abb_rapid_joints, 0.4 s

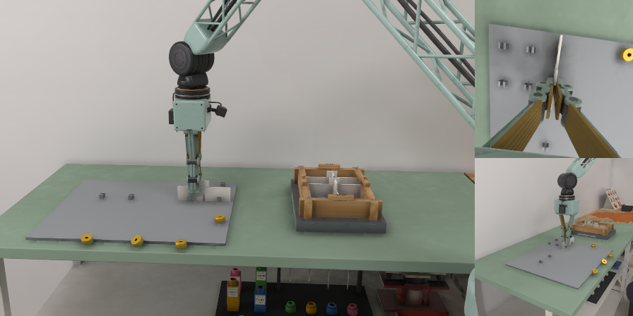R joints -1 41 94 0 45 -35, 858 15 53, 1 -1 -100, -59 80 -1, 3. Torso joints 22. Base. Camera -93 950 530, 62 -73 -29, -76 -65 0
MoveAbsJ [-1.2,41.0,93.8,-0.4,44.8,-35.0], vmax, fine, tool0;
g_MoveTo 2.9;
Set_torso [21.8];
Set_base [0.0,0.0,0.0];

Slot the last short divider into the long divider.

MoveAbsJ [-1.1,39.4,93.0,-0.4,47.2,-35.1], vmax, fine, tool0;
g_MoveTo 0.0;
Set_base [0.1,0.0,0.0];
